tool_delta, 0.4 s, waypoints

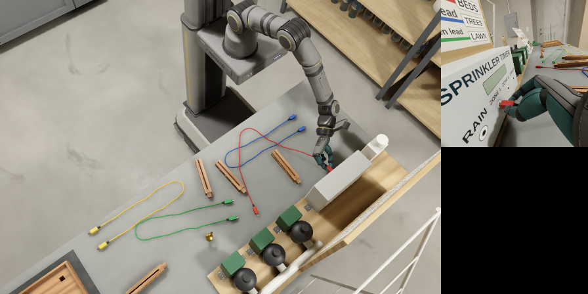R 447 1287 547, 46 55 -70, -84 0 -55, 2, tips 13 29 104, 14 49 105, 5 38 52. Base. Camera 1350, 4 90 43, 100 -4 0

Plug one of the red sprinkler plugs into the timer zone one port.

R507495510494500504498t504521491i503478490m500500500 B500500500
